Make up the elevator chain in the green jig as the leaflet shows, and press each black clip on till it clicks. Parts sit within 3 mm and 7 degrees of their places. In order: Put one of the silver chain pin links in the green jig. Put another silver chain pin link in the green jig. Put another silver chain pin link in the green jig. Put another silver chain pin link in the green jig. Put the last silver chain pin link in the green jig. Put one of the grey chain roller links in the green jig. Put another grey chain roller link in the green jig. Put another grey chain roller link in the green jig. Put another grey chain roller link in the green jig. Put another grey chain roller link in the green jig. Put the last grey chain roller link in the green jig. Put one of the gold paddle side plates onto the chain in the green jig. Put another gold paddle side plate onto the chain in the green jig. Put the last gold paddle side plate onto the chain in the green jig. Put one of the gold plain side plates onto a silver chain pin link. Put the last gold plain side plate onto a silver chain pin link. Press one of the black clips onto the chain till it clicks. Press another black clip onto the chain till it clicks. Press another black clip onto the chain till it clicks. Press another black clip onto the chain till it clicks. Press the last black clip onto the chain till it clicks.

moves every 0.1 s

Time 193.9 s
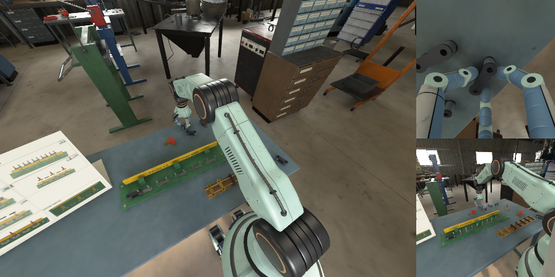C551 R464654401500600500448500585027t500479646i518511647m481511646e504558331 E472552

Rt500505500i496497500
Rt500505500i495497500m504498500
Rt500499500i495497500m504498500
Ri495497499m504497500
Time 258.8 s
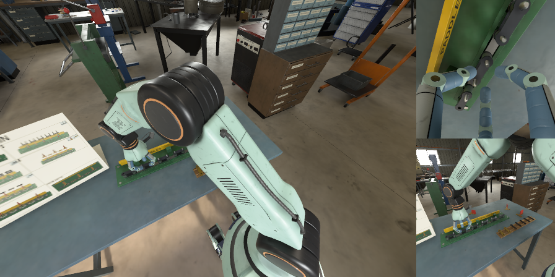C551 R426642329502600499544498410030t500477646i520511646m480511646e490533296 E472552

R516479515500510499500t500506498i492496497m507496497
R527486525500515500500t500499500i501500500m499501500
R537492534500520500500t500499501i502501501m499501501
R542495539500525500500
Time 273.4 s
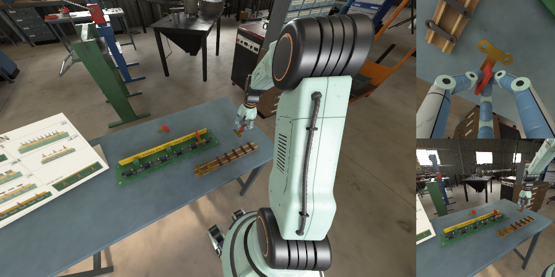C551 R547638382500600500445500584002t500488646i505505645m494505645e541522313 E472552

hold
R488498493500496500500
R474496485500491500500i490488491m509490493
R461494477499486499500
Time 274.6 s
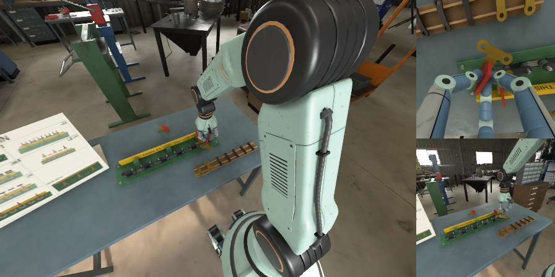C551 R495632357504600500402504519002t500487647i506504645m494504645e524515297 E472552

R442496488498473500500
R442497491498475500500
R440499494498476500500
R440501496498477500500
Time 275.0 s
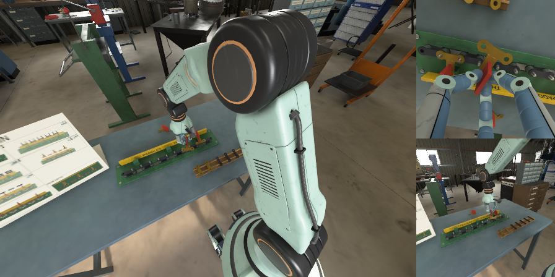C551 R469631353506600500402506480002t500487647i506504645m494504645e513520299 E472552

R443503497499479500500
R454507497499484500500t500515492i492488493m507490494
R468511498499490500500
R484513499500495500500
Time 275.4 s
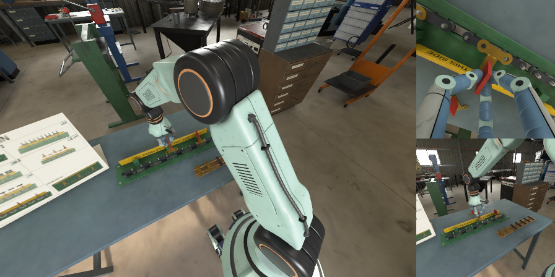C551 R449634352507600499410506457002t500487647i506504645m494504645e501528303 E472552

R495511500500498501500
R500506500
hold
hold
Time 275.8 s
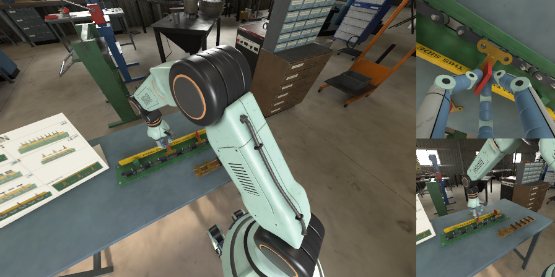C551 R447637352507600499411506455002t500487647i506504645m494504645e500530303 E472552

hold
R500501500501500500500i493487493m506490495
R500502501
R499504501501500500500
R500505501
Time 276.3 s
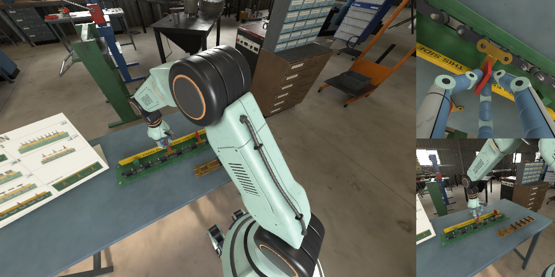C551 R447638352507600501411506455002t500487647i506503646m494504645e500530304 E472552

R500505500
R500505500
R500505500
R500505500
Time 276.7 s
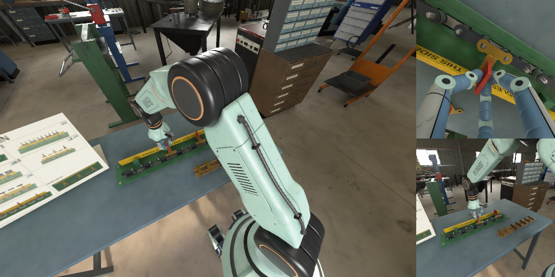C551 R447640352507600501411506455002t500487647i506503646m493504645e499531304 E472552

R500504500t500508496i496494497m503495498
Rt500501500i499500500m501500500
Rt500498500i502501500m498501500
Rt500496500i504502500m496502500
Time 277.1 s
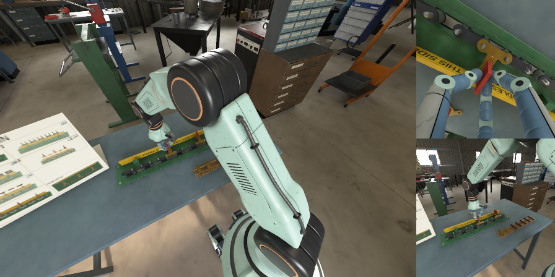C551 R447641352507600501411506455005t500485647i507505646m493505646e499531304 E472552

Rt500491499i511505500m490505500
Rt500492499i512506500m490505501
Rt500497500i508504501
hold
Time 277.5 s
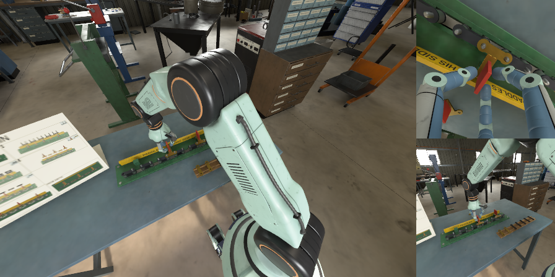C551 R447641352507600501411506455025t500477646i518510646m483510646e499531304 E472552

hold
hold
hold
R500490500
R500479500500502500500t500498500i501501500m498501500
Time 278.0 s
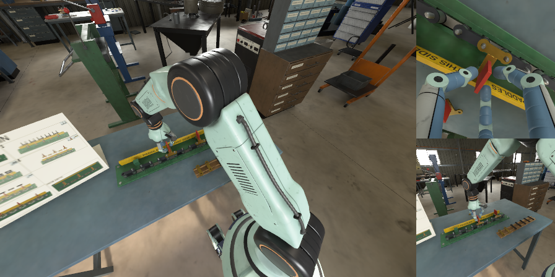C551 R447640352507600501411506455026t500479647i519510647m482510646e499530304 E472552

R499474503500507501500
R498475508501515501500
R496483517501525501500
R493492523502534501500
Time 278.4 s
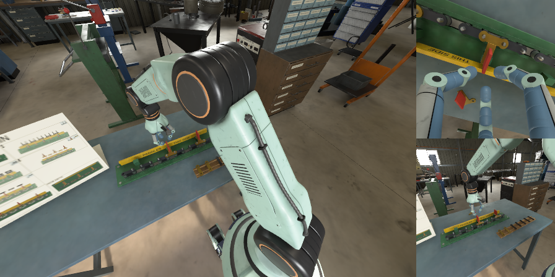C551 R446630356505600501403505476030t500477647i519511647m480511647e501529304 E472552

R492499525502539501500
R493502524501539501500
R494503523501539501500
R494504522502539501500
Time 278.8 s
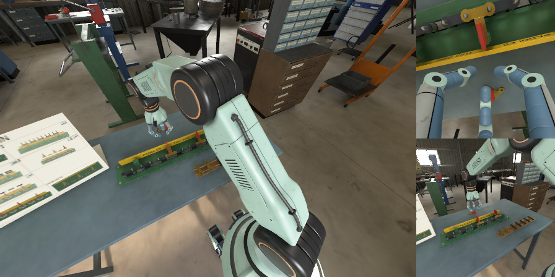C551 R443630366504600500406504535030t500477647i519511647m480511647e498536309 E472552

R494504522502540501500
R494504522501540502500
R494505522501540502500
R494506522501540501500
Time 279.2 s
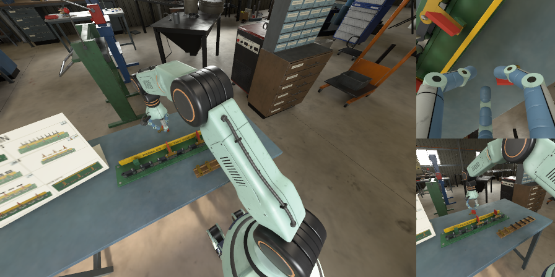C551 R440632376503600500443502582030t500477647i519511647m480511647e495543315 E472552

R493506522501541501500
R493507523501539501500
R494509523501537501500
R494512521501535502500
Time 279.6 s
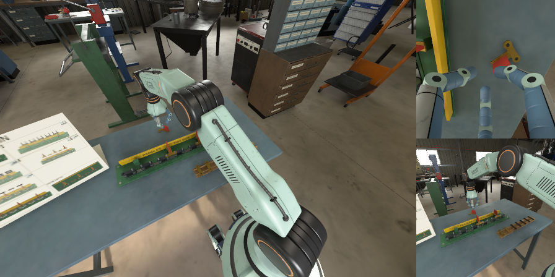C551 R437635386502600500500500600030t500477647i519511647m480511647e492555322 E472552

R495512516500528502500
R497510509500518501500
R499507504500509500500
hold
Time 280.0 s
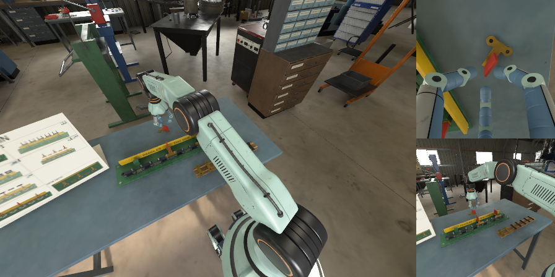C551 R436639391500600499530501595030t500477647i519511647m480511647e491563325 E472552

hold
R500499500501500500500
hold
hold
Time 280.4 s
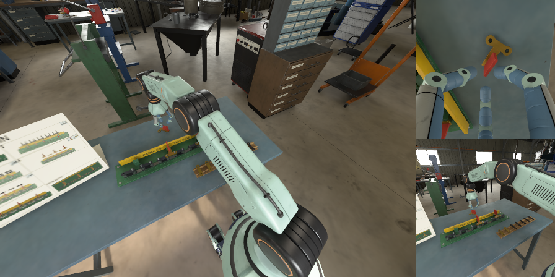C551 R436639391500600500530500595030t500477647i519511647m480511647e491562325 E472552

R499504504
R499509508500501500500
R500515508500502500500
R500519505
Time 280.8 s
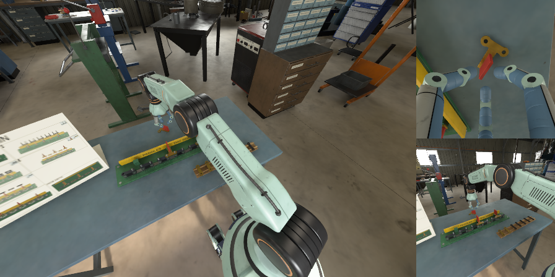C551 R436643393500600500532500595030t500477647i519511647m480511647e490567327 E472552

R500519502
R500517501t500506500i495497500m504498500
R500514500
R500509500t500506500i495497500m504498500
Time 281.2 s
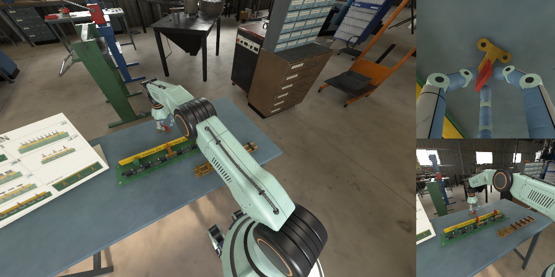C551 R436650394500600500532500595023t500481647i516510647m483510647e490571328 E472552

Rt500506500i495497500m504497500
R500501500t500506500i495497500m504497500
Rt500506500i495497500m504497500
Rt500506500i494497500m505498500
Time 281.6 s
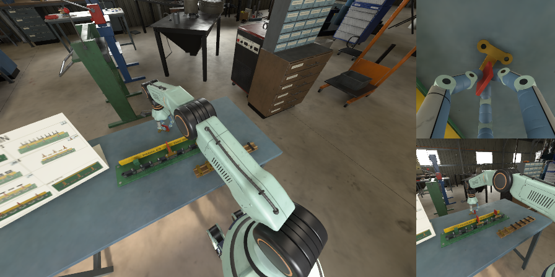C551 R436651394500600500532500595011t500487647i511507648m487508647e489571328 E472552

Rt500500499i499499499m505497500
Rm505497500
Rm506496499
Rm506496499
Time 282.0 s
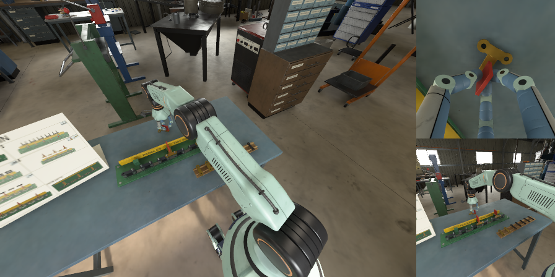C551 R436651394500600500532500595008t500486647i510506647m491506648e489571328 E472552

Rt500504498i496497498m504497497
Rt500510496i490494495m509494494
Rt500514493i485491491m513491490
R500499500t500514493i486491491m513490490
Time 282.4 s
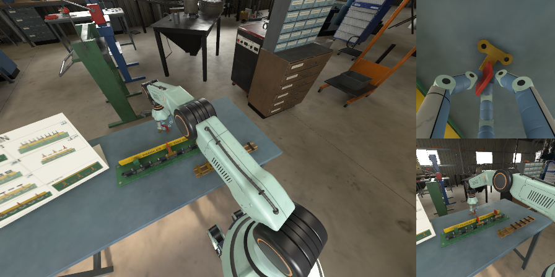C551 R436651394500600500532500595003t500487647i507505646m495505646e489571328 E472552

R500494500t500514493m513489490
R500488500i486491491m514490490
R500480500t500513493
R500475500
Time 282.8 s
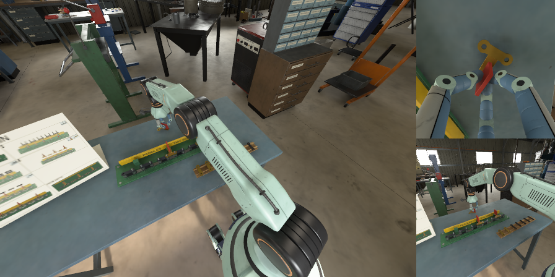C551 R436646394500600500532500595002t500488646i506505645m495505646e490569327 E472552

R500477500
R500483500
R500491500
hold
